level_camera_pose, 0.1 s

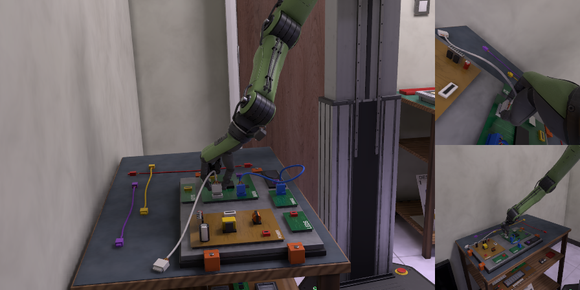R -24 425 1132, -3 100 9, -100 -3 -2, 8, tips 14 31 124, 15 64 125, 7 45 63, -10 43 56. Base. Camera 1271, -1 27 96, 100 5 0
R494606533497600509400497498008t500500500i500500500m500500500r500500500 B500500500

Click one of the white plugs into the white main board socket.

R494607533498600508400498497000t506537482i507463481
